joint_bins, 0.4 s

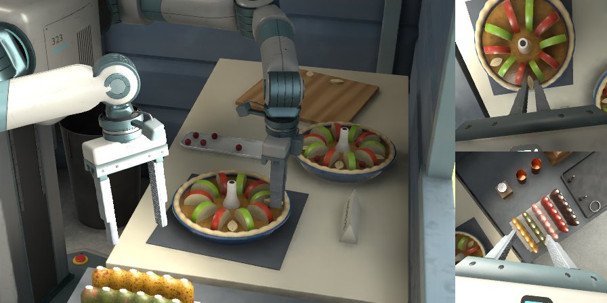R joints 118 65 -103 105 -85 95 -112, 577 -454 219, 15 -9 -99, -50 -87 0, 80. L joints 96 2 -100 66 -80 83 72, 681 -67 73, 0 0 -100, -14 99 0, 17. Torso joints 633. Base. Camera 1140 -1304 958, -37 78 -51, 90 43 1

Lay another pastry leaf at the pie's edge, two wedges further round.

128 128 128 128 128 128 128 160 124 127 126 128 125 125 129 31 128 128 128 128
